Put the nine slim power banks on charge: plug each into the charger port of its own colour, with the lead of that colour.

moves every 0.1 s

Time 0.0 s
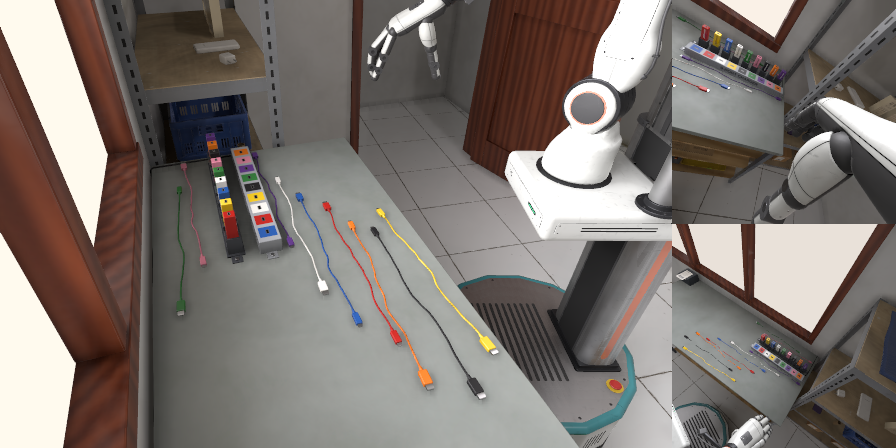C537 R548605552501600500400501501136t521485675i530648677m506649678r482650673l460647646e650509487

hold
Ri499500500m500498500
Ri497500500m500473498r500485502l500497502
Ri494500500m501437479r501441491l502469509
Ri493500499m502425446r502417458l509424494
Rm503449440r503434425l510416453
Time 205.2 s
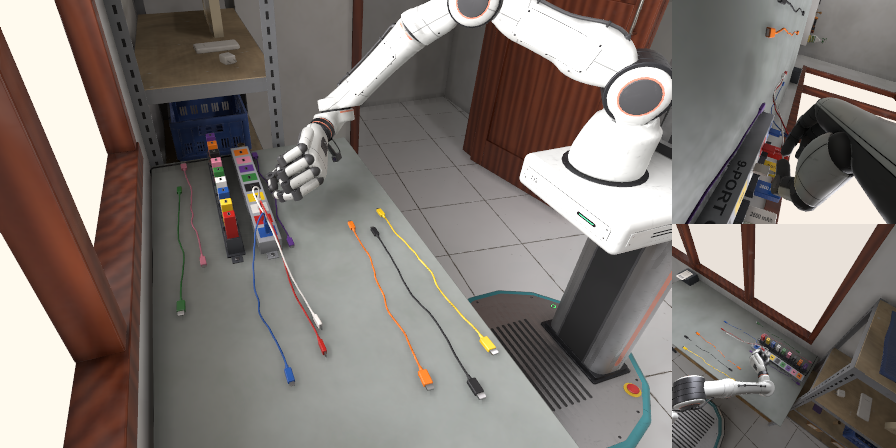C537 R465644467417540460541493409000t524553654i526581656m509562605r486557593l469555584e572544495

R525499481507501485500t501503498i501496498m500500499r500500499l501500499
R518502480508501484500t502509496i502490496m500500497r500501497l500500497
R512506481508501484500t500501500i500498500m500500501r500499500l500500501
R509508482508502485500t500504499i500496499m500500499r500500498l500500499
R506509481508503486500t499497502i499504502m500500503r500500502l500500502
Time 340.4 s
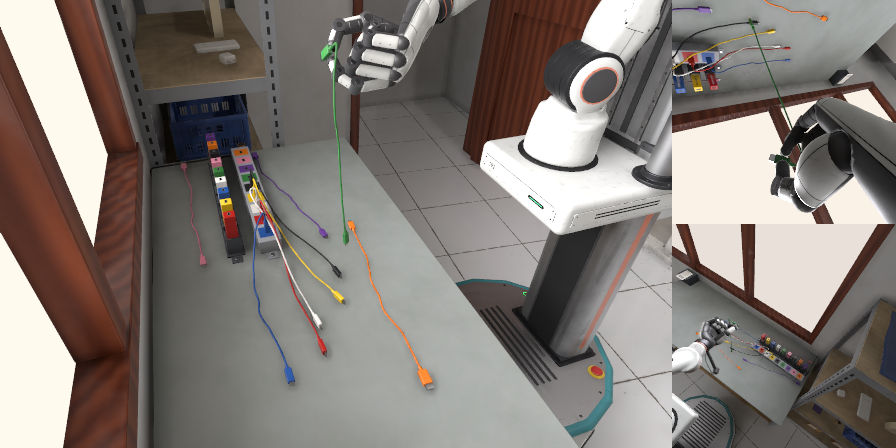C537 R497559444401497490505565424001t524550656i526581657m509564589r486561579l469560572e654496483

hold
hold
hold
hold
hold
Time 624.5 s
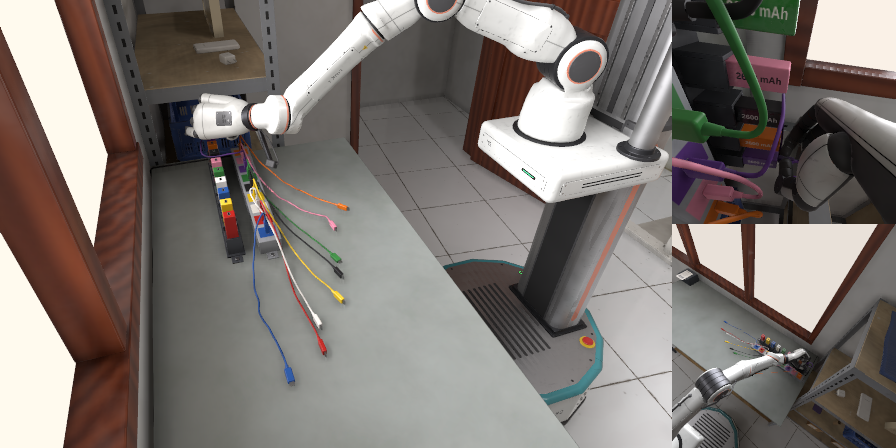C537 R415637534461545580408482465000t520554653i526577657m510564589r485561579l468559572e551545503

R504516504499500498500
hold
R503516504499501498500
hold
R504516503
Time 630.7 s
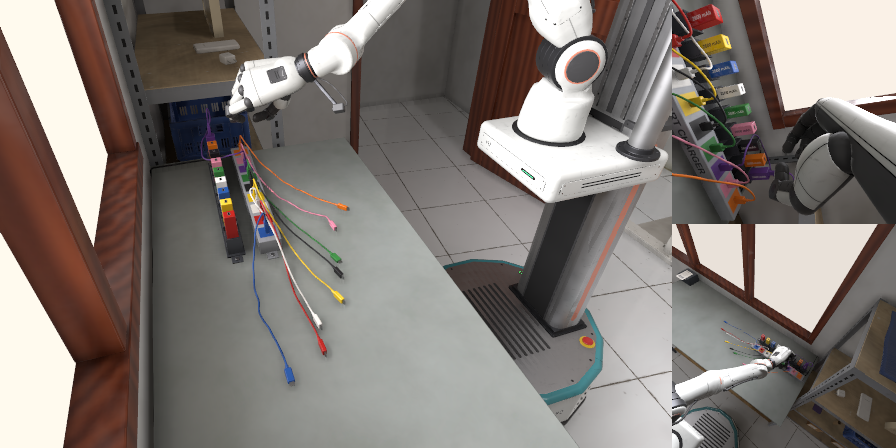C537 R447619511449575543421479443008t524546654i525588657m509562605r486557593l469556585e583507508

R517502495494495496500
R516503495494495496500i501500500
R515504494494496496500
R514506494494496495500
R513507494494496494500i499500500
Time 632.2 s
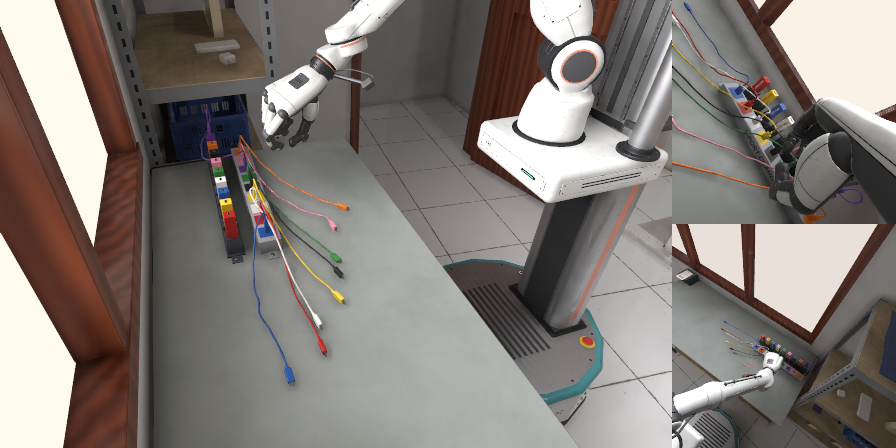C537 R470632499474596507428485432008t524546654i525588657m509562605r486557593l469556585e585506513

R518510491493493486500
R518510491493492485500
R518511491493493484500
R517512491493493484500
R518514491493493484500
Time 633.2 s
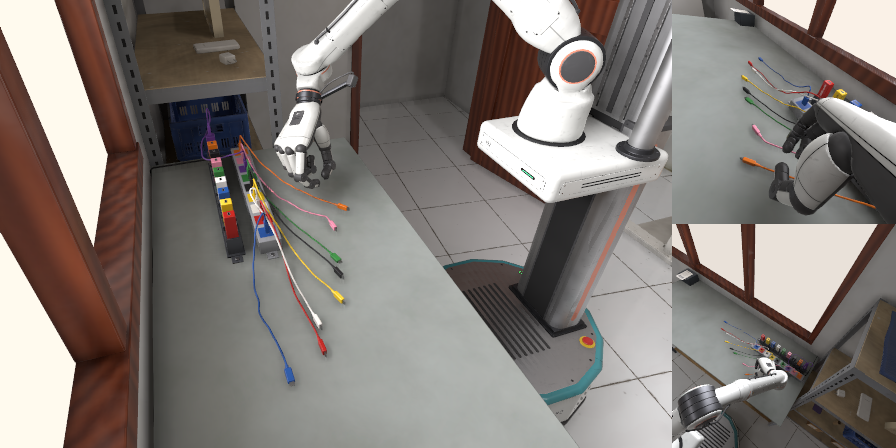C537 R494651486534592481447502415008t524546654i525588657m509562605r486557593l469556585e563526518

R512517495494496493500
R506508497496499497500
hold
R501500500
R501499500500500500500
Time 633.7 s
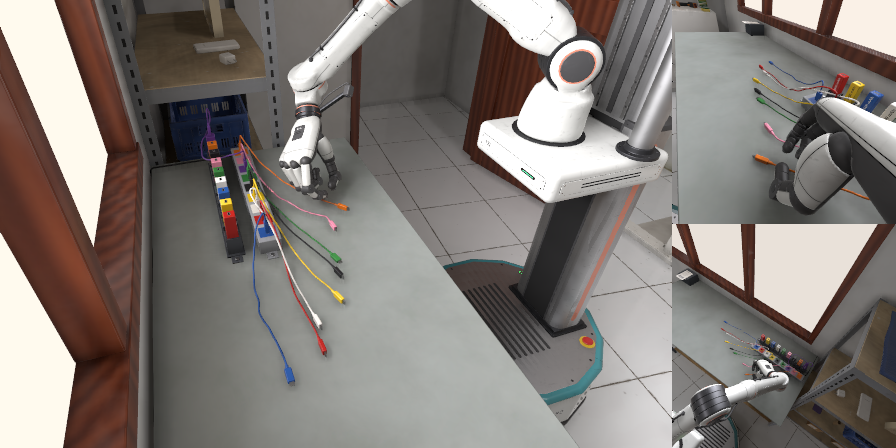C537 R497656485541588477450500413008t524546654i525588657m509562605r486557593l469556585e559532519

hold
hold
hold
R507501496
R513504492500501500500
R519509489500502500500
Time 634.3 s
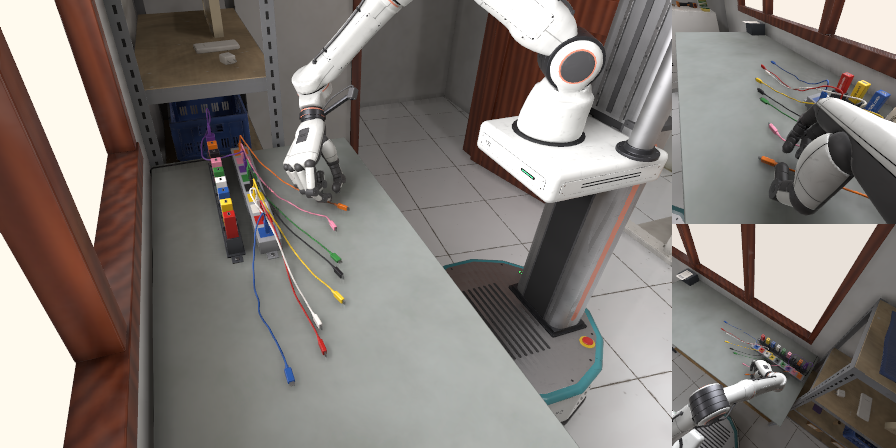C537 R501658482541588477450500414008t524546654i525588657m509562605r486557593l469556585e560531519

R520512489499502500500
R515513492
R506510497500501501500
hold
R501501500
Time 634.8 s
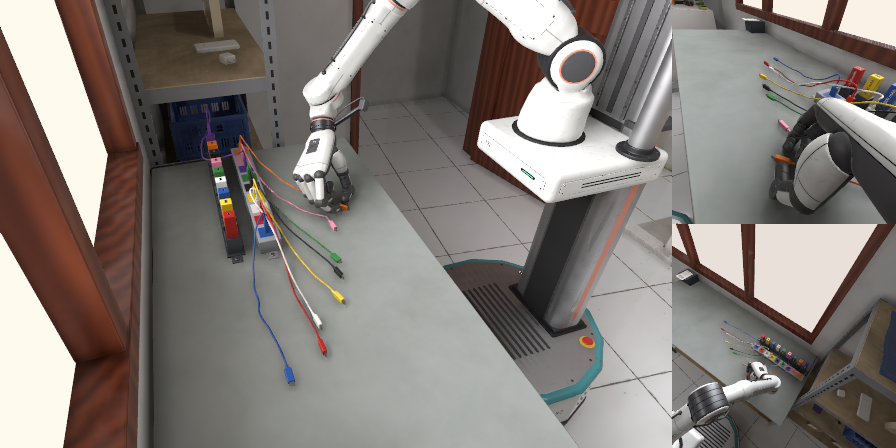C537 R506663480540588475448500415008t524546654i525588657m509562605r486557593l469556585e560530518

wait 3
R501500500
R501501500
R501502500
hold
R501501500
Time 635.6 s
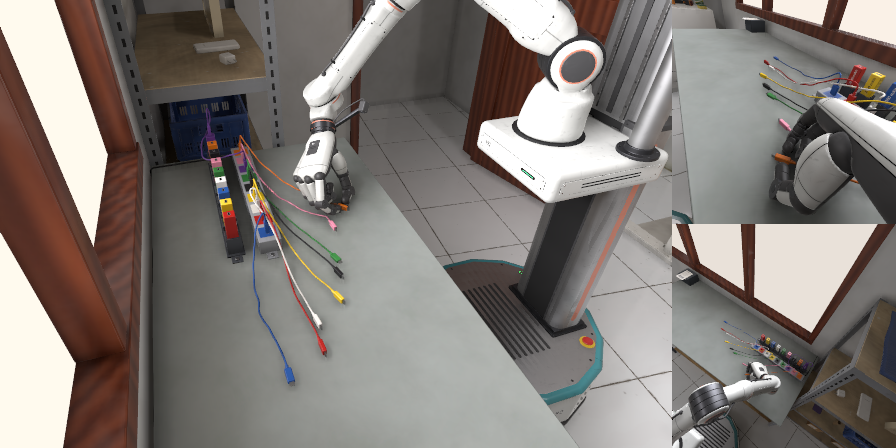C537 R506664479540588475448500415008t524546654i525588657m509562605r486557593l469556585e560531518

R501501500
R501502500
R501499500
hold
hold
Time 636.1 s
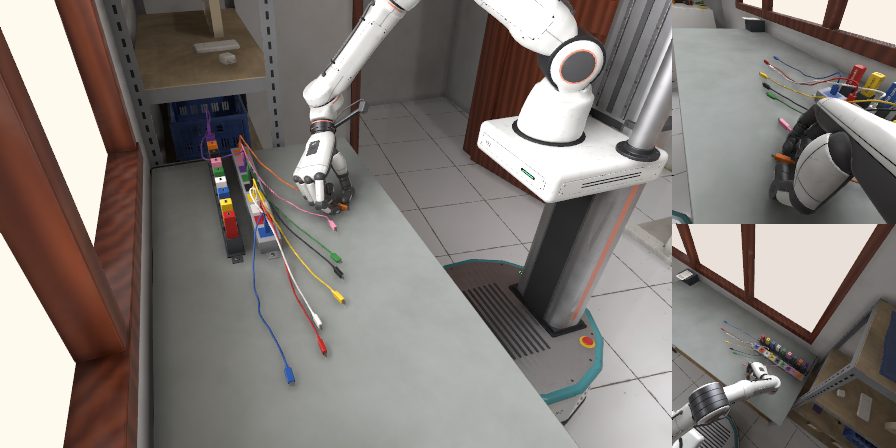C537 R506664479540588475448500415008t524546654i525588657m509562605r486557593l469556585e560531518

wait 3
Rt500503500i500496500
Rt500505500i501495500
Ri501495500
Rt500503500i501494499
Rt500502500i500494499
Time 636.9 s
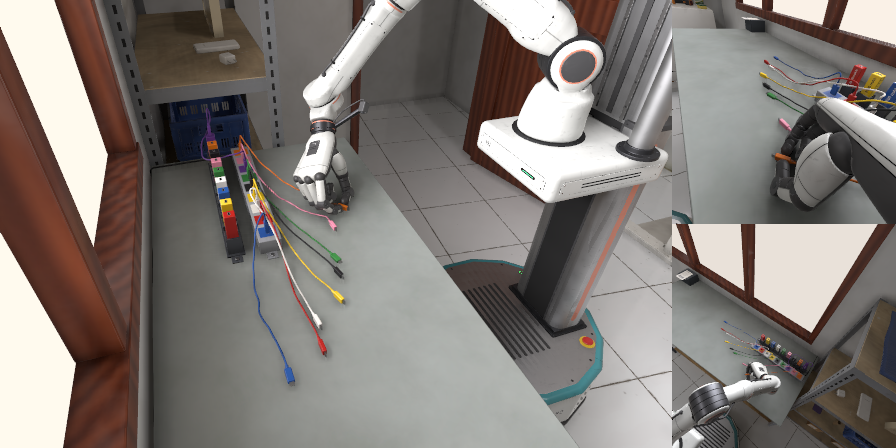C537 R506664479540588475448500415000t524551654i526582657m509562605r486557593l469556585e560531518

Rt500503500i500495500
Rt500503500i500495500
Rt500500499i500499499
Rt500502499i500498498m500500498r500501498l501500498
Rt501504498i501496497m500500495r500500496l501501496
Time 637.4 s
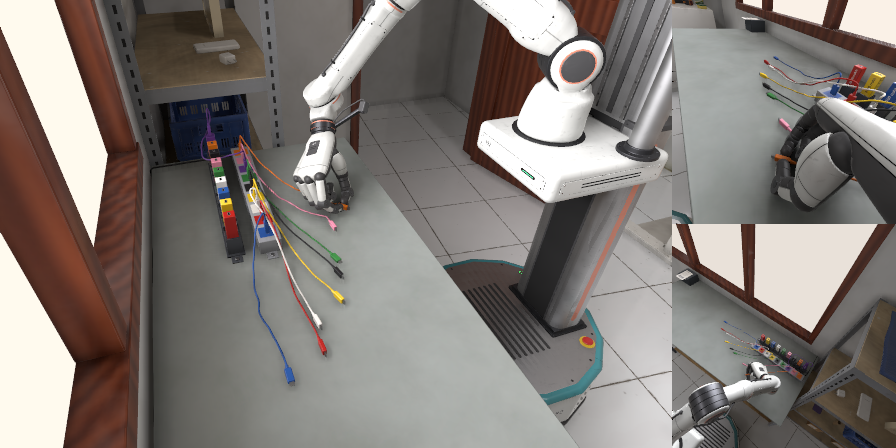C537 R506664479540588475448500415000t524552654i526578656m509562604r486557593l470556584e560531518

Rr500500496
R501496500t501505498i501495498m500500495r500500496l501501496
R501493500m500500496r500500496l501501497
R501489500m500500496r500501496l501501497
R501487500m500500496r500501496l500501497
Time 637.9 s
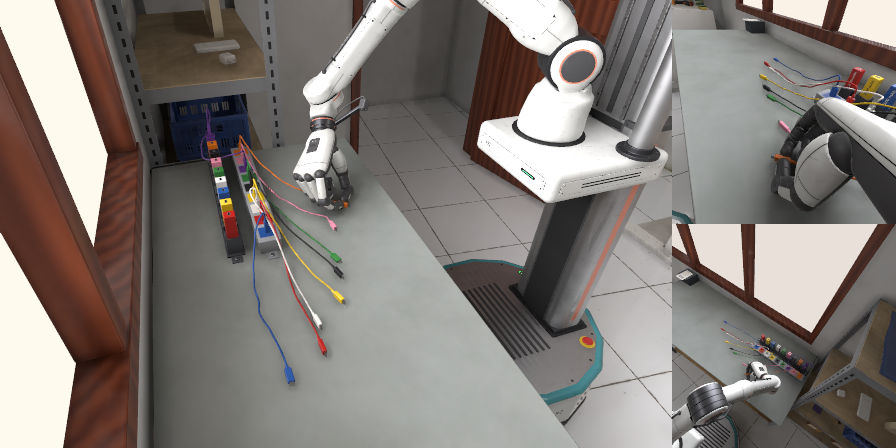C537 R506662479540588475448500415000t525553654i526577656m509562597r486557586l470557578e561529518

R500482500m500500496r500501496l500500497
R500482500i501495498m500500496r500501496l500501497
R501488500m500501496l500501497
Rr499502498l500501497
R501499500m500502498r499502498
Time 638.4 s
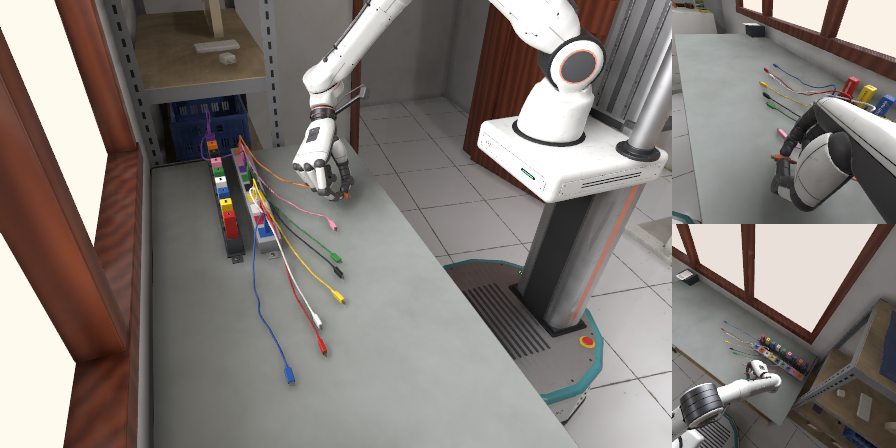C537 R506656479540588476448500415000t525553654i527577657m509563590r486559581l469559573e564525517

hold
hold
hold
R498495502502501501500t501507497i501493496m500500501r500501500l500500501
R495489505504502503500t502513494i502488493m500499502r500500501
R490476509507504506500t502518491i503483490
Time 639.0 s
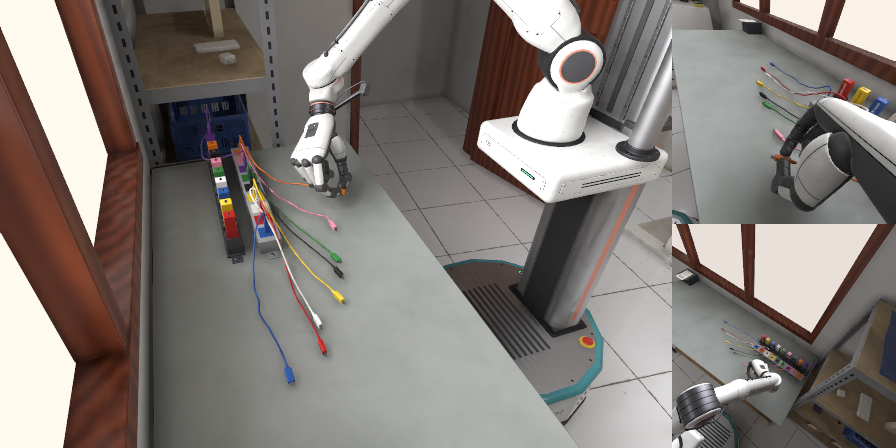C537 R504653481537590478446502416000t525553654i526577656m509563591r486560581l469559573e565523517

R486467514510506510500m500500499r500501500
R483462515511507513500t502518491i503482489r500501499
R484464514511507514500t503518491l501500499
R484467514509507515500
R486469513508507516500
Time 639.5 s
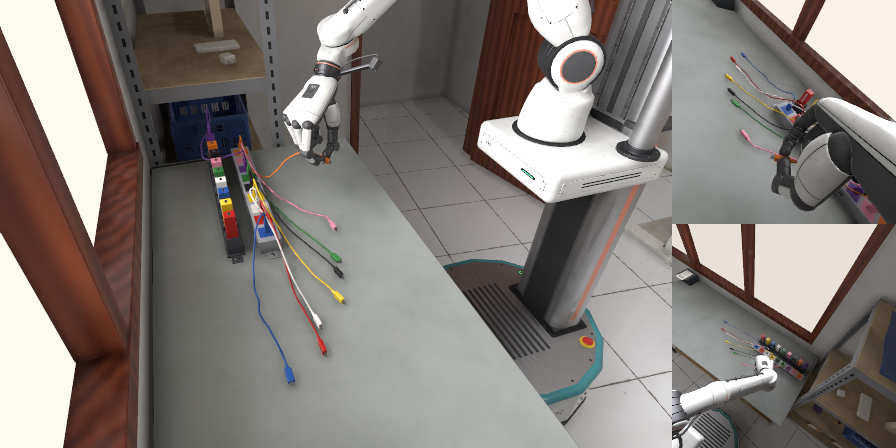C537 R493635490511599492434501425000t524554654i528577657m509564589r486561580l469559572e582508514

R486473512506506516500
R485475511506506516500
R483480511506507516500
R481484509505507516500
R480488508505506515500
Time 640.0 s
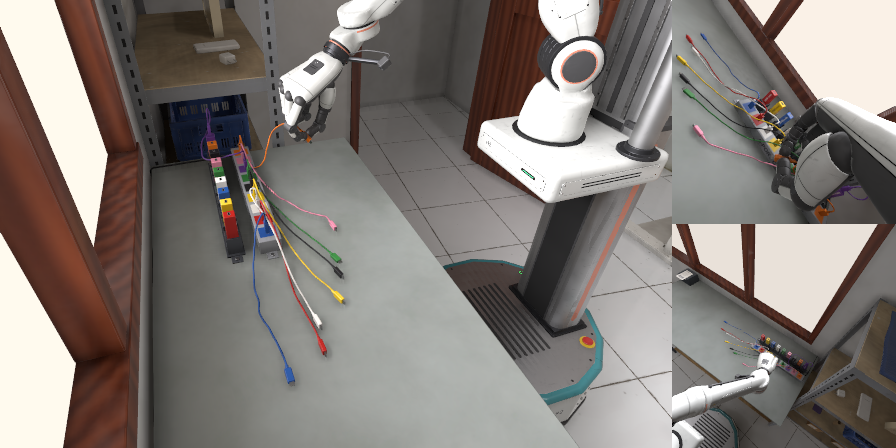C537 R482623496481598503427488433000t524554654i528577657m509564589r486561580l469559572e595500512

R479491507506505513500
R478494506505505511500
R478496506505505510500
R478497506505504509500
R479497505504504508500
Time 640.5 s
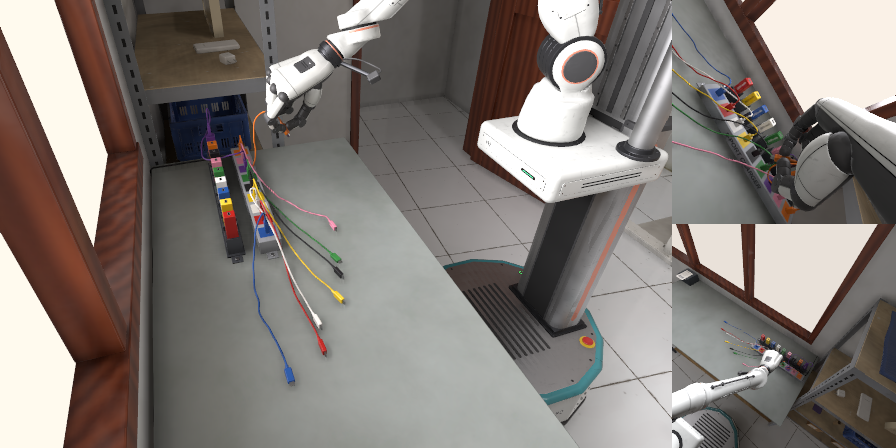C537 R469621500464592514424480438000t524554654i528577657m509564589r486561580l469559572e594501511

R480497505504503508500
R480496504505503508500
R481497505505503508500
R481497504505503508500
R481496504505503507500t504518491r499501499
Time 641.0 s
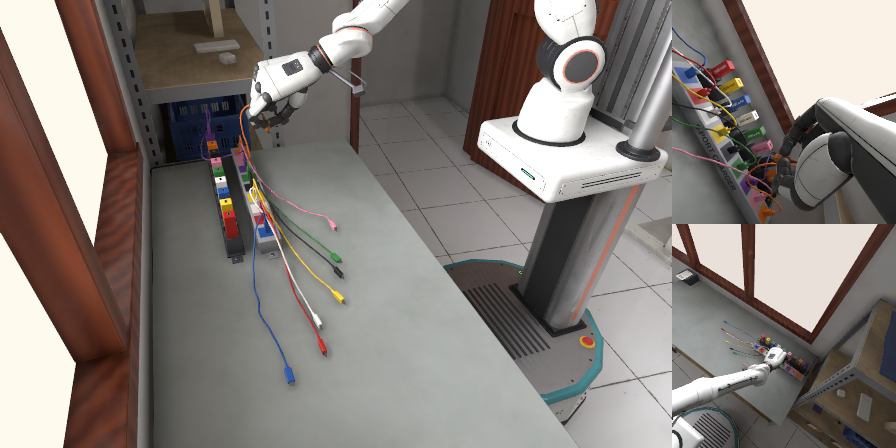C537 R457619503454585525423476441000t524554654i528577657m509564589r486561580l469559572e589503510

R480496504505503506500
R480496505506504506500
R481497505506504505500
R481497504506505504500
R481497505506505504500
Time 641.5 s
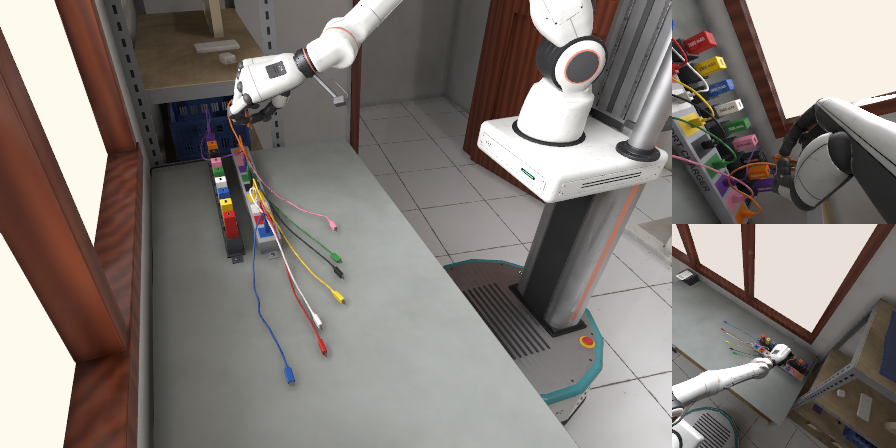C537 R446618507450579537420476444000t524554654i528577657m509564589r485561579l469559572e584507508

R480496505506505504500
R479496505506505503500
R478496505506505502500
R478497505506505502500
R477498505507506503500
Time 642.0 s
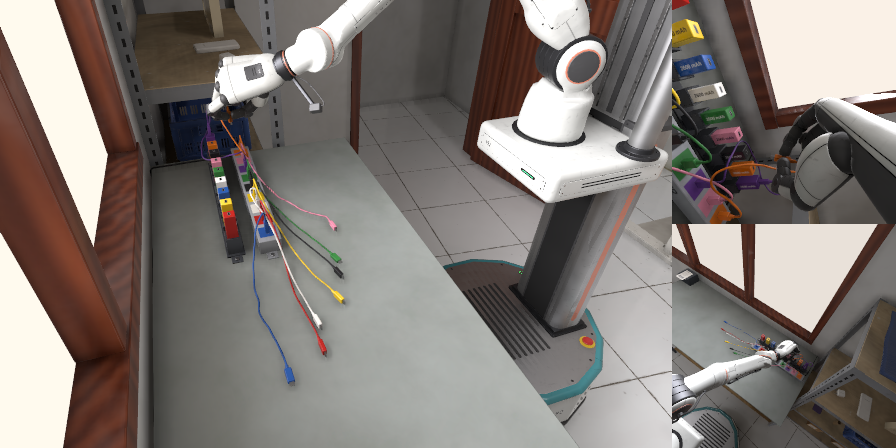C537 R434616510452572550416479450000t524554654i528577657m509564589r485561579l469559572e576512505

R477500506508506503500
R476504509509507502500
R476510511509508501500
R478519513510510500500
R480526515511510499500
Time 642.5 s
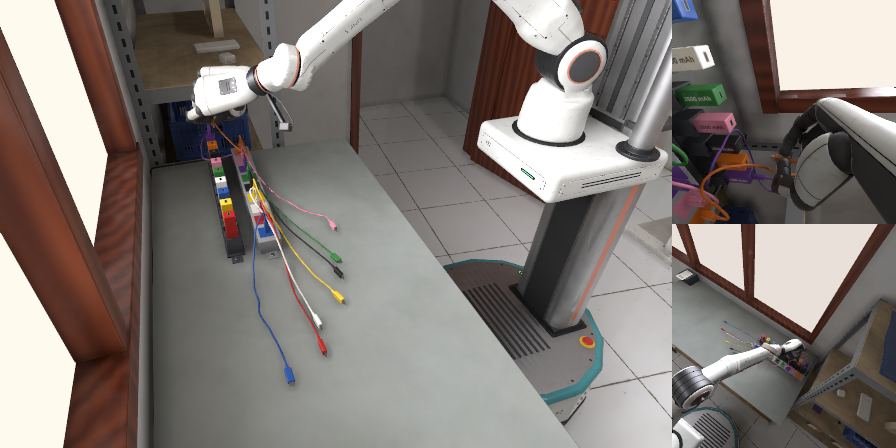C537 R422622517461563567409487460000t524554654i528577657m509564589r485561579l469559572e565524501

R485530515509509498500
R491529514507508499500t505518491
R496519509505505500500
R499510504
R500502501t502519491
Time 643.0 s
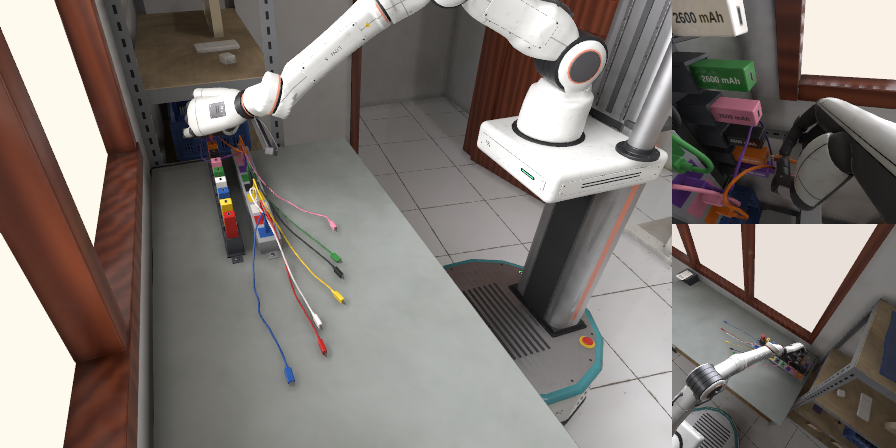C537 R419633522470557576406492468000t525554654i528577657m509564589r485561579l469559572e556538498

hold
hold
hold
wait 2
R501500501499500503500
R502502501498499505500
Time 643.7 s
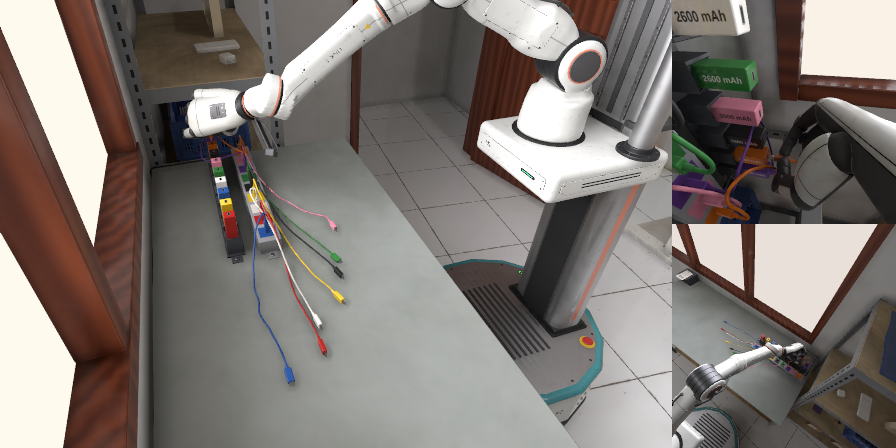C537 R418633522468557576406490468000t524554654i528577657m509564589r485561579l469559572e555538498

R502503501499499504500
R502502501499499503500
R501501500
R501500501
R501501501
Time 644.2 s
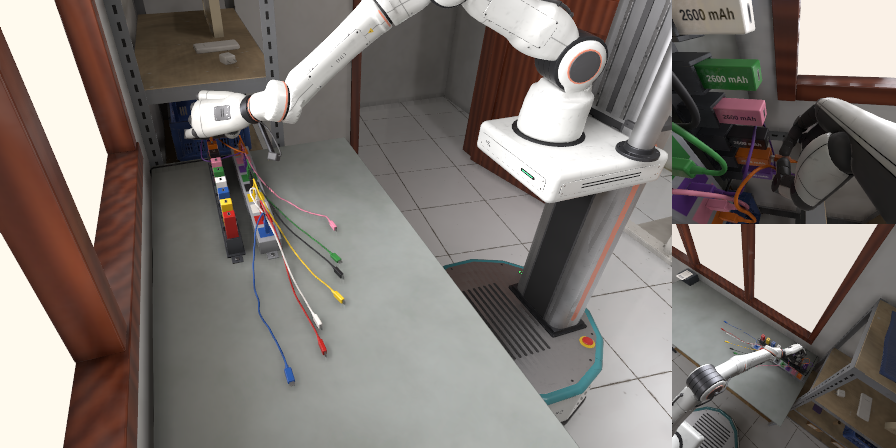C537 R419634523465557574407485467000t524554654i528577657m509564589r485561579l469559572e555538499

hold
R501501501501500501500
R502502501502500503500
R502503501503501503500
R502503500504501503500
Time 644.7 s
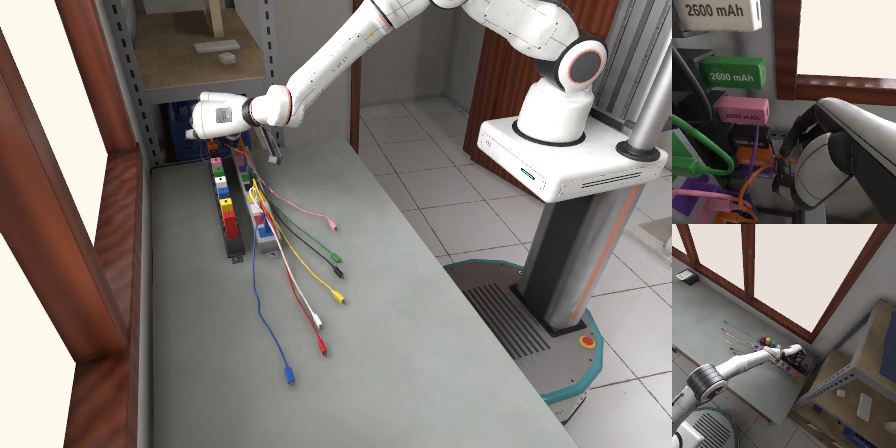C537 R419635523463554576407483467000t524554654i528577657m509564589r485561579l469559572e555539499

R502504500505500504500
R503505500504500504500
hold
R502504501501500500500
R502503501501500500500
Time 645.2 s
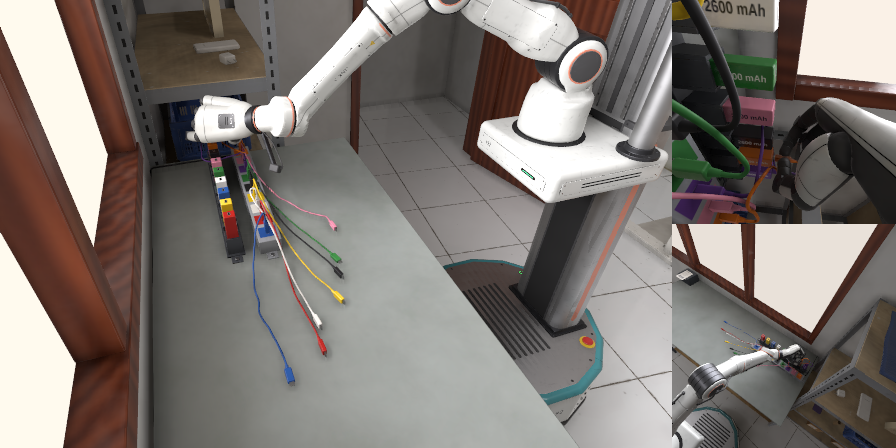C537 R419635523461548578408480466000t523554654i528577657m509564589r485561579l469559572e554541497

hold
hold
hold
hold
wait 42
R501504501502500500500t504521488i503478486
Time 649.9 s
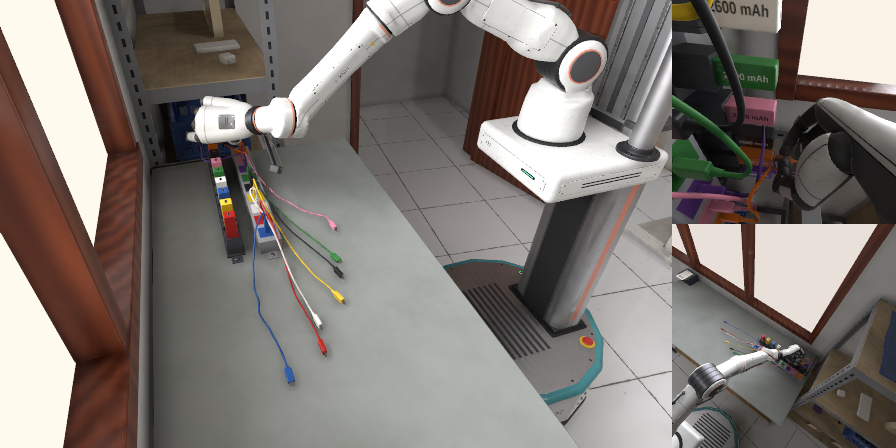C537 R419635523461548579408480466000t523554654i528577657m509564589r485561579l469559572e554541497

R501506500503500500500t505524486i504476484
R502507500503500500500
R502508501502500500500
R502509501
R502508501
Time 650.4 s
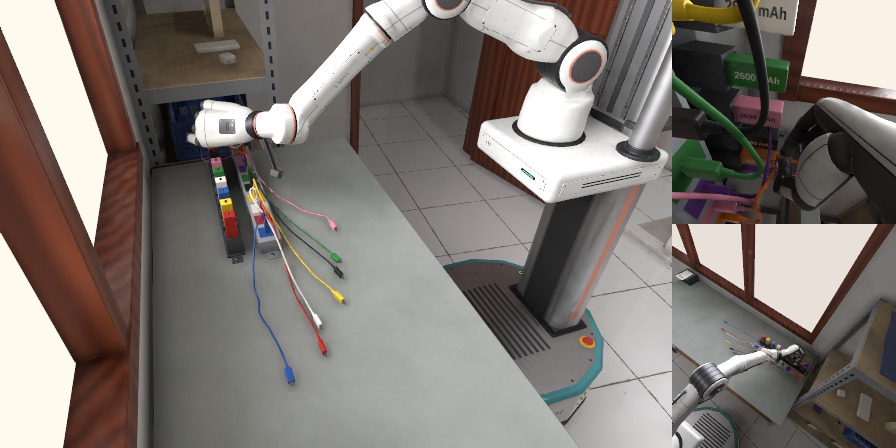C537 R419636522460544580408481465000t522554654i526578657m509564589r485561579l469559572e553543496

R502507501
hold
hold
R502504501
R501502501500500500500t505518490i504482488m500500503r500499502l501499502
R501500501t503505497i501496496m500500506r500498505l501498504
